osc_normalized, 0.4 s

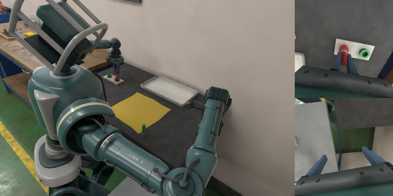R 419 -346 179, 0 -1 -100, 86 50 -1, 110. L 394 506 82, -1 -1 -100, -34 94 0, 17. Base. Camera -10 -664 710, 41 72 -57, 88 -47 4

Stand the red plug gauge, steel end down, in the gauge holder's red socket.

[0.000, 0.000, 0.000, 0.000, 0.000, 0.000, -1.00, 0.000, -0.003, -0.133, 0.000, 0.000, 0.000, 1.00, 0.000, 0.000, 0.000]
